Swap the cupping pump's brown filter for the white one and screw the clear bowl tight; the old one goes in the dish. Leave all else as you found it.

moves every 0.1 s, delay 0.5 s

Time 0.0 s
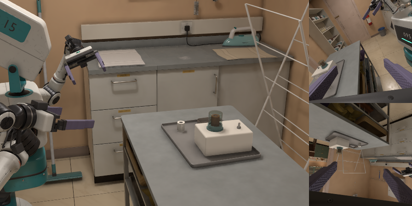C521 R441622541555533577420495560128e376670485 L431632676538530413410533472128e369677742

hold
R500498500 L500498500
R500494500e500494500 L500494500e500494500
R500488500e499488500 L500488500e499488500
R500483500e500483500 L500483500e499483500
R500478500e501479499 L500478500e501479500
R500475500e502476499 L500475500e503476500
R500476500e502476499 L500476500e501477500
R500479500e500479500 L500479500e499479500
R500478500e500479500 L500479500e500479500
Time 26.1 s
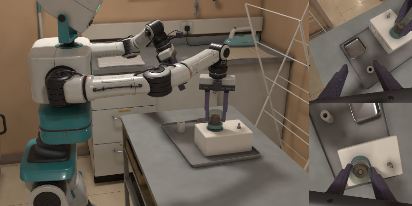C521 R558657615500600500599500484052e503602564 L531640665545589492484500401070e471614730

R500500500500447500500
R500500500500447500500
R500500500500447500500
R500500500500447500500
R500500500500447500500
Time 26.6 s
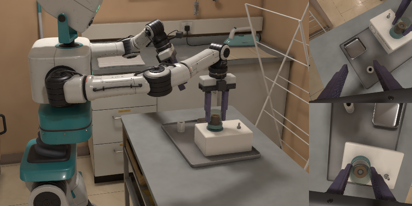C521 R558657615500600500593500537051e503602564 L531640665545589492484500401070e471614730

R500500500500447500500
R500500500500447500500
R500500500500447500500
R500500500500447500500
R500500500500447500500
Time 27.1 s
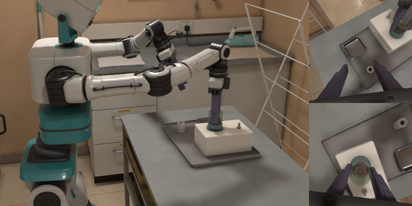C521 R558657615500600500528500596051e503601565 L531640665545589492484500401070e471614730

R500500500500447500500
R500500500500447500500
R500500500500447500500
R500500500500447500500
R500500500500447500500
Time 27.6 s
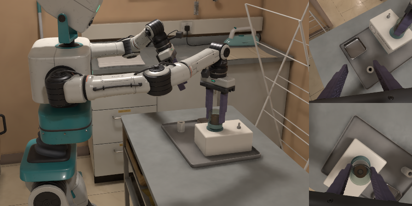C521 R558657615500600500433500574051e503601565 L531640665545589492484500401070e471614730

R500499500500447500500
R500499500500447500500
R500499500500447500500
R500498500500447500500
R500498500500447500500
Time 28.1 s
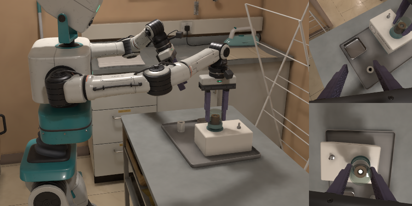C521 R558657615500600500401500483051e503601565 L531640665545589492484500401070e471614730

R500498500500447500500
R500498500500451500500
R500498500500470500500
R500500500500489500500
hold
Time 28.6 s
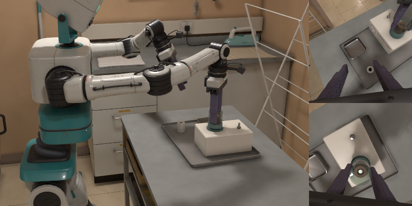C521 R558657615500600500472500404051e503601564 L531640665545589492484500401070e471614730

hold
R499491500
R499481500
R500470501
R500463500 L501500499
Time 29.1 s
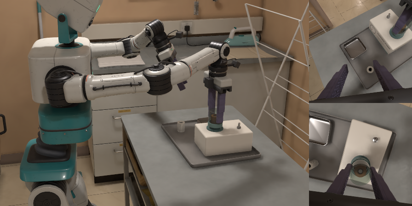C521 R558656615500600500538500408051e503600564 L531640665545589492484500401070e471614730

R498466494500500498500 L506501490500501500500
R496475486499500496500 L512501479500503499496
R498487470500500493500 L518502467500505498500
R500496458500500490500 L522503459499507497493
R501500452500500488500 L524504455499507497500
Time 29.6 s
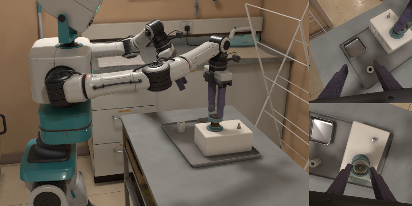C521 R558648615500600500538500408051e503596566 L531640665545589492484500401070e471614730

R501500452500500488500 L525503456499507497497
R501499453500500489500 L524502456499507497500
R501499453500500489500 L524502456498507496500
R501499453500500488500 L524503456498507496500
R501499454500500488500 L524503458499507496496
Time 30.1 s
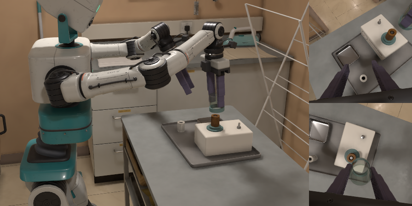C521 R557637603512599499538495408051e500592550 L538641651546588489477500403063e477614720

R501499461500500491500 L520502464499506497500
R501499472500500493500 L515501474499504497500
R500499486 L508500487499502498500
R500499496499500499500
hold
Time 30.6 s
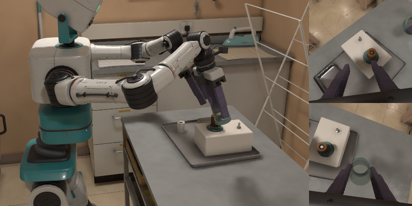C521 R557637577535594500536487408051e489596521 L552643627548585481464499407060e484613701

hold
L503511499
L504521498500500500494
L504526498
L503526499500500500490
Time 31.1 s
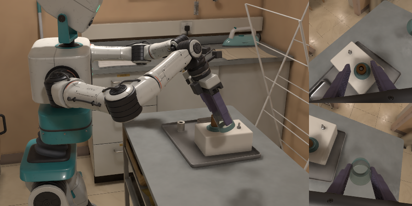C521 R558636564545589500534482408051e480599510 L558644615550584477458500409056e486611690

L501520500
L500513500
L500505500
hold
L500500500
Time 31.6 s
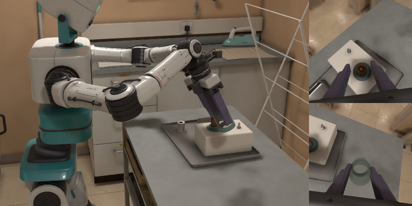C521 R558636564545589499534482408051e480599510 L559650614550584477458500409056e486615690

L500500500500500500480
hold
hold
hold
hold
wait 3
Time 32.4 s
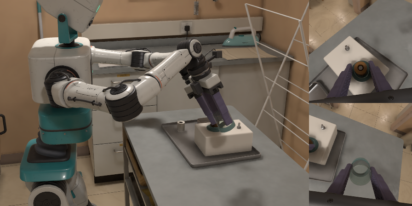C521 R558636564545589499534482408051e480599510 L560657614550584477458500409046e485618691

L500492500
L500484500
L500475500
L500470500
L499471501
L500476504
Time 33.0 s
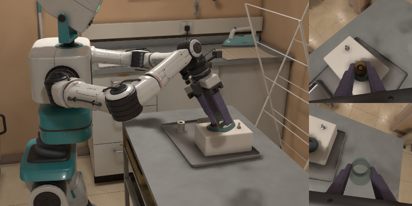C521 R558636564545589499534482408051e480599510 L560657614550584477458500409030e485618691

L501484521500498500500
L503492541500495500500
L503498551500493500500
L502504553500492500500
L503506551500492500500
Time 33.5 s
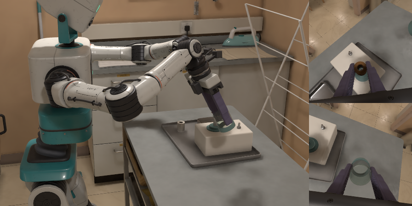C521 R558636564545589499534482408051e480599510 L560643614550583477458500409030e486611689

L503508551500492501500
L503513550500491501500e489513527
L502521546500491500500e488517525
L502531538501492500500
L502539530501492500500
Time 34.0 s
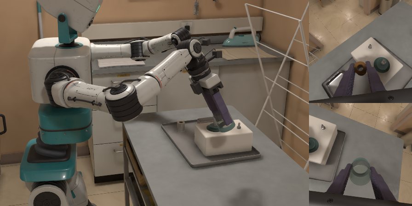C521 R558636564545589499534482408051e480599510 L561640635552583482467500406030e484611704

L501546518500494500500
L501548509500497500500
L500541504
L500529502
L500515500
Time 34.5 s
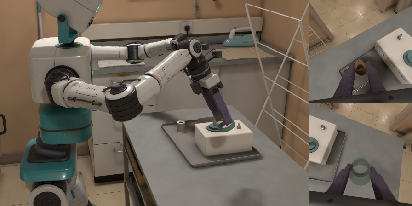C521 R558636564545589499534482408051e480599510 L562650661554583490482500402030e477618719

L500505499
hold
hold
L500506500
L500512500
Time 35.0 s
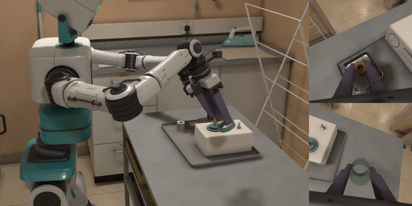C521 R558636564545589499534482408051e480599510 L563674666555584493488500401030e473629723

L500515500
L500514501
L500511500
L500507500500500500516
hold
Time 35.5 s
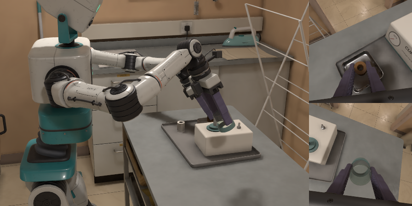C521 R558636564545589499534482408051e480599510 L563676666555584493488500401030e473630722

hold
hold
hold
hold
L500500500
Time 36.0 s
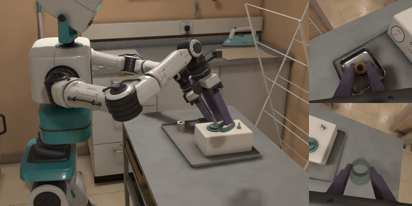C521 R558636564545589499534482408051e480599510 L563681666555583493488500401030e472633722

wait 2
L500488500
L499475500
L496463499
L490459497500500500507
L476469492500502501500
